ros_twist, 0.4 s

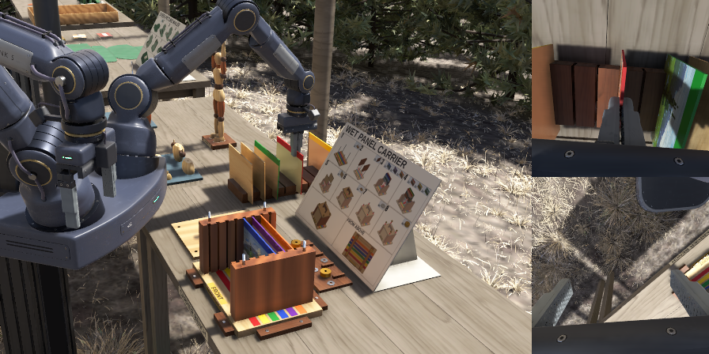R 269 -371 1141, 0 0 -100, 0 100 0, 110. L 417 531 913, 0 0 -100, -77 -64 0, 2. Base. Camera 800 -1221 1629, -24 88 -41, 96 27 2

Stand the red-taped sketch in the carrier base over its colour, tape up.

right_twist: {linear: {x: 0.000, y: 0.000, z: 0.000}, angular: {x: 0.00, y: 0.00, z: 0.00}}
right_gripper: {position: 0.110}
left_twist: {linear: {x: 0.000, y: -0.003, z: 0.143}, angular: {x: 0.00, y: 0.00, z: 0.00}}
left_gripper: {position: 0.000}
cmd_vel: {linear: {x: 0.000, y: 0.000}, angular: {z: 0.000}}
